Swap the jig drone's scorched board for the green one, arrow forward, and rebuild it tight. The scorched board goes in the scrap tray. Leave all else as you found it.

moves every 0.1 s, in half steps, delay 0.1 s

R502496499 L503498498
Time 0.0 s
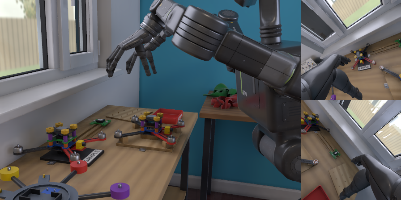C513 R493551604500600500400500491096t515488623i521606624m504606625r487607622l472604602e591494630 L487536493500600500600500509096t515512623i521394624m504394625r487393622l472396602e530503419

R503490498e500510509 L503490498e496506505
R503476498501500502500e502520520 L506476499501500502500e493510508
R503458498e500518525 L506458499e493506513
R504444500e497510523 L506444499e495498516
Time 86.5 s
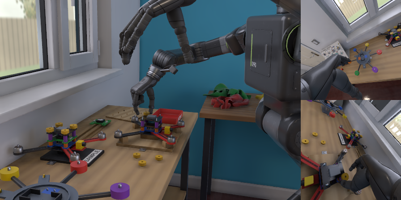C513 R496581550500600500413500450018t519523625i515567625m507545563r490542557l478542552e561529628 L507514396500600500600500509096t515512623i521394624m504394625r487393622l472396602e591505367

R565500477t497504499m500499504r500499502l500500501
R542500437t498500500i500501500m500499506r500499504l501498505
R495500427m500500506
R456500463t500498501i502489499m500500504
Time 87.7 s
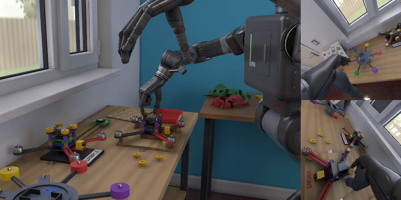C513 R503582543500600500414500450016t514526624i515570625m507544574r490540565l478539559e559531626 L507514397501600500600499509096t515512623i521394624m504394625r487393622l472396602e591505367

R437498527i500497500
R461498566
R506498575t493506499
R544498537t492511499
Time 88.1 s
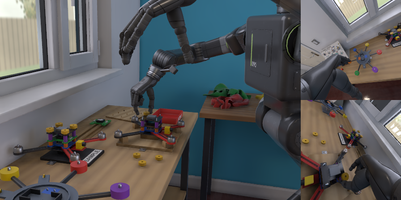C513 R496581550500600500414500450018t516523624i515568625m507544574r490540565l479539559e561529628 L507514397500600500600499509096t515512623i521394624m504394625r487393622l472396602e591505367

R566500474t499503500
R541498435
R495498427
R455500466i502490499
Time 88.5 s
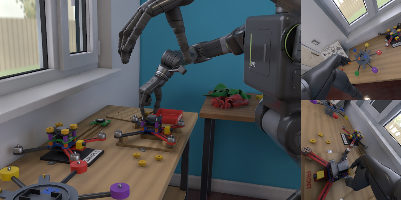C513 R504582544500600500414500450017t514526624i514573626m507544574r490540565l479539559e562530628 L507514397501600500600499509096t515512623i521394624m504394625r487393622l472396602e591505367

R435498527
R460498567i500499500e522470522
R506498575i500501500
R545498534t492511498
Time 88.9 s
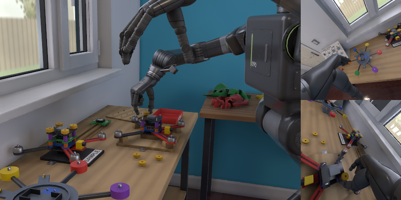C513 R496581550500600500414500450017t516523625i515568626m507544574r490540565l479539559e562528628 L507514397500600500600500509096t515512623i521394624m504394625r487393622l472396602e591505367

R566500474t499503499
R540498436
R494498428t501499500
R455500466i502489499
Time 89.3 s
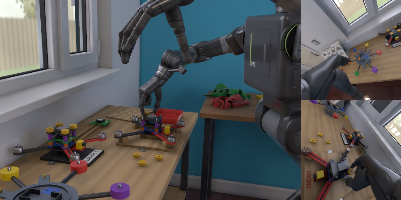C513 R504582544500600500414500450017t515526624i515573626m507544574r490540565l479539559e562529628 L507514397501600500600499509096t515512623i521394624m504394625r487393622l472396602e591505367

R437498527i500496499
R460498564i500499500
R505498573
R544498537t492511499
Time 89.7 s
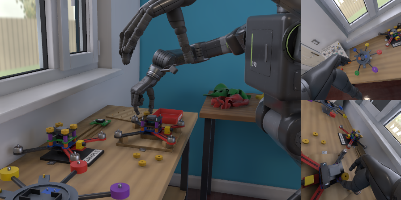C513 R496581550500600500414500450018t516523624i515568625m507544574r490540565l479539559e562529628 L508514397500600500600500509096t515512623i521394624m504394625r487393622l472396602e591505367

R566502474t498503500
R540498436
R495498427t501499500e446528462
R455500466i502490499
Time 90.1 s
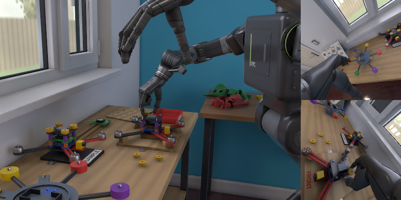C513 R504582544500600500414500450017t514526624i515573626m507544574r490540565l479539559e562530628 L507514397501600500600499509096t515512623i521394624m504394625r487393622l472396602e591505367

R434498526i500497499
R447500557i499500500
R465498552t494506499
Rt491513498i500501500
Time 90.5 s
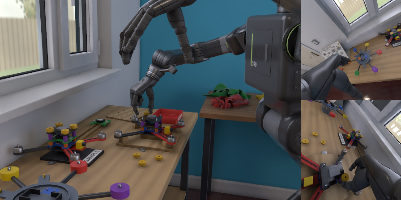C513 R493581548500600500414500450019t516522625i515568626m507544574r490540565l479539559e559530626 L508514397500600500600500509096t515512623i521394624m504394625r487393622l472396602e591505367

Rt498505500
Rt500501500
hold
Rt501499500
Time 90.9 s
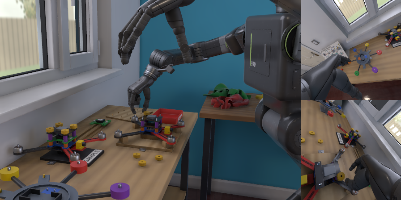C513 R493581549500600500414500449015t514526624i515568625m507544574r490540565l479539559e559530626 L507514397501600500600499509096t515512623i521394624m504394625r487393622l472396602e591505367

hold
hold
R503498501
hold
hold
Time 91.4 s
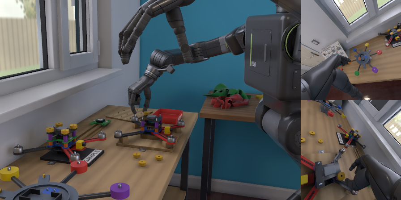C513 R493581549500600500414500449015t515526624i515568625m507544574r490540566l479539559e559530626 L507514397501600500600499509096t515512623i521394624m504394625r487393622l472396602e591505367

hold
R529500518
R556500526
R570498495
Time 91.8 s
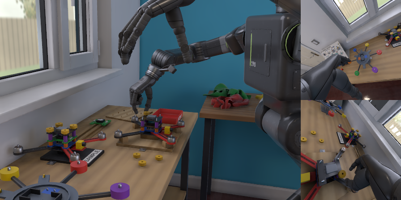C513 R498582551500600500414500450015t515526624i515568625m507544574r490540566l479539559e563528629 L507514397501600500600499509096t515512623i521394624m504394625r487393622l472396602e591505367

R558498449
R511498430
R470502439i502489499
R436498501i501493499
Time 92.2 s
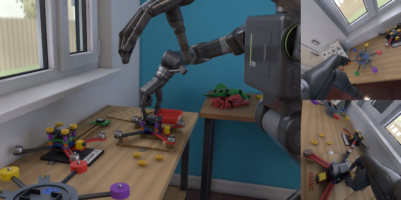C513 R501581541500600500414500450016t515526624i515569625m507544574r490540566l479539559e558532624 L507514397501600500600499509096t515512623i521394624m504394625r487393622l472396602e591505367

R444498555i500498500
R488496576
R529498559t490510499i500501500
R561502498
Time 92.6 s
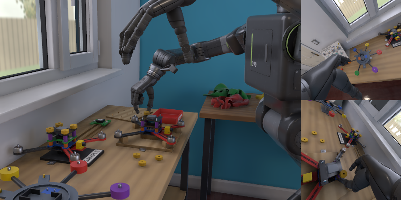C513 R498581552500600500414500450016t515524625i515568625m507544574r490540566l479539559e564528629 L507514397500600500600499509096t515512623i521394624m504394625r487393622l472396602e591505367

R557498447t499501500e488510491
R511498430e454526468
R471500441t501499500i502489499e445528460
R439498502e472502484
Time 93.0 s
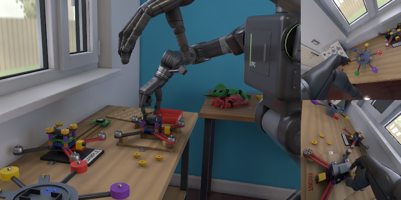C513 R501582541500600500414500450016t515526624i515569625m507544574r490540566l479539559e558532625 L507514397501600500600499509096t515512623i521394624m504394625r487393622l472396602e591505367

R444498555i500498500e509482511
R488498576i499500500
R528498562t490509499i500501500
R562500500t495506499
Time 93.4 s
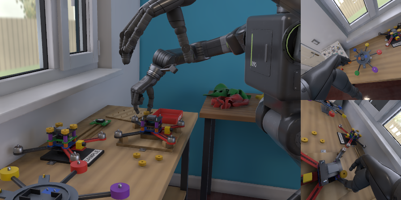C513 R497581550500600500414500450018t517523625i515568625m507544574r490540566l479539559e560529627 L507514397500600500600500509096t515512623i521394624m504394625r487393622l472396602e591505367

R557498447t499502500
R511498430
R471500441t501499500i502489499
R437498503
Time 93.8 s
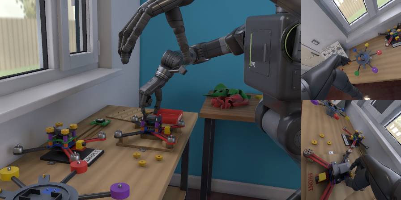C513 R503582542500600500414500450016t515526625i515570625m507544574r490540566l479539559e561531627 L507514397501600500600499509096t515512623i521394624m504394625r487393622l472396602e591505367

R445498554i500499500
R487498574
R529498559t490510499
R562500500
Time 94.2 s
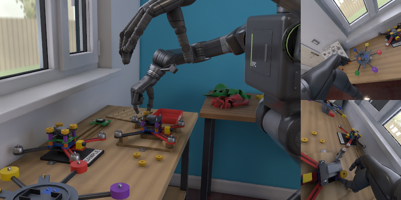C513 R498581551500600500414500450017t515524625i515568625m507544574r490540566l479539559e563529629 L507514397500600500600499509096t515512623i521394624m504394625r487393622l472396602e591505367

R557498447t500502500
R512498429t501500500e454526468
R471500441i502490499
R437496503i501494499
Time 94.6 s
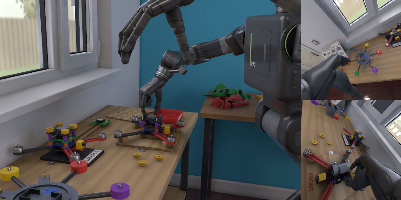C513 R501581541500600500414500450015t515526624i515569625m507544574r490540566l479539559e558532625 L507514397501600500600499509096t515512623i521394624m504394625r487393622l472396602e591505367

R445498554i500499500
R488498576
R529498564
R560502500t494506499
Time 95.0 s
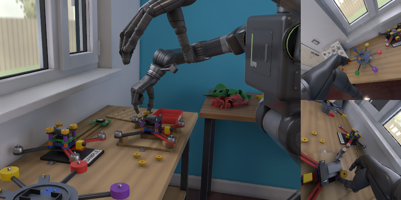C513 R498581551500600500414500450017t516524625i515568625m507544574r490540566l479539559e563528629 L507514397500600500600499509096t515512623i521394624m504394625r487393622l472396602e591505367

R556500448t499502500
R512498429
R473500440t501500500i502490499
R439498502i501494499
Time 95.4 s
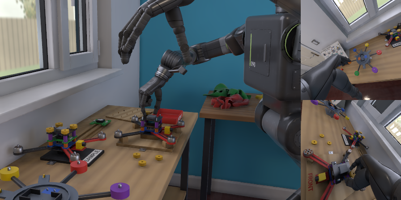C513 R503581542500600500414500450016t515526625i515570626m507544574r490540566l479539559e561531627 L507514397501600500600499509096t515512623i521394624m504394625r487393622l472396602e591505367

R444498555t500499500i500499500
R487498574
R530498561t490509498
R562500500t497505499e531486522
